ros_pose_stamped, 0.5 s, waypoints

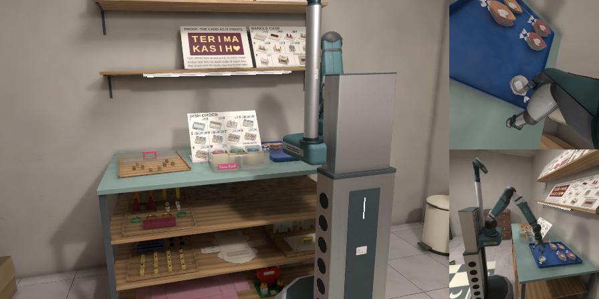R 483 -194 107, -37 7 -93, 88 -30 -38, 51, tips 15 2 125, 15 91 125, 7 44 74. Base. Camera -1103 784 466, 94 -25 -22, -26 -96 -3
pose: {position: {x: 0.4828, y: -0.1936, z: 0.1065}, orientation: {x: -0.794, y: -0.576, z: 0.131, w: 0.142}}
gripper: {position: 0.0507}
thumb: {thumb_x: 0.0154, thumb_y: 0.0019, thumb_z: 0.1249}
index: {index_x: 0.0149, index_y: 0.0915, index_z: 0.1255}
middle: {middle_x: 0.0066, middle_y: 0.0437, middle_z: 0.0737}
base: {forward: 0.0000, left: 0.0000, turn_left: 0.000}

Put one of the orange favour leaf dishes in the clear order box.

pose: {position: {x: 0.6437, y: -0.1035, z: 0.1035}, orientation: {x: -0.750, y: -0.657, z: 0.061, w: 0.042}}
gripper: {position: 0.0512}
thumb: {thumb_x: 0.0149, thumb_y: 0.0017, thumb_z: 0.1249}
index: {index_x: 0.0154, index_y: 0.0910, index_z: 0.1255}
middle: {middle_x: 0.0065, middle_y: 0.0437, middle_z: 0.0745}
base: {forward: 0.0002, left: 0.0000, turn_left: 0.000}
